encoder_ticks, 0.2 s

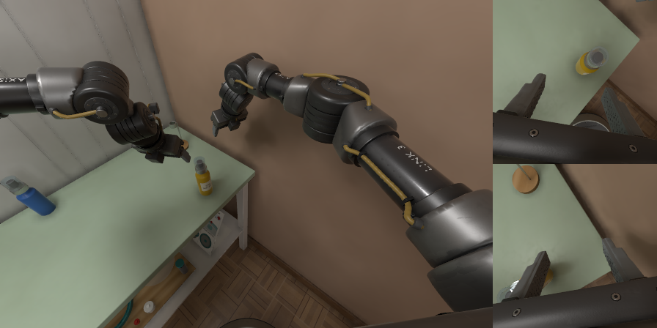R joints 90 -3 -92 42 -62 -8 -72, 748 -2 230, 43 20 -88, 42 -91 0, 70. L joints 104 28 -106 109 -66 -14 -27, 591 156 262, 43 -13 -90, -28 -96 0, 75. Torso joints 884. Base. Camera 129 -8 700, 68 -8 -73, -12 -99 0
3070,2014,1003,2523,1344,1953,1230,70,3236,2365,844,3283,1300,1883,1739,75,884,0,0,2048

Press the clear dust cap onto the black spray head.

3069,2014,1003,2522,1345,1954,1229,70,3245,2381,847,3306,1290,1890,1747,75,884,0,0,2048
